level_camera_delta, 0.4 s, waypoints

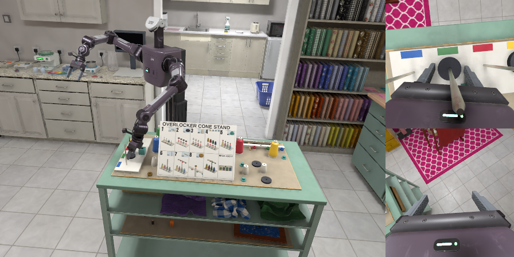R -836 649 1971, -32 82 -48, -83 0 55, 110. L -347 967 1481, -36 93 9, 25 0 97, 71. Base. Camera 1808, 2 46 89, 100 -4 0

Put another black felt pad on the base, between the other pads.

R500500500500500500500 L473349515499477507500 B500500500
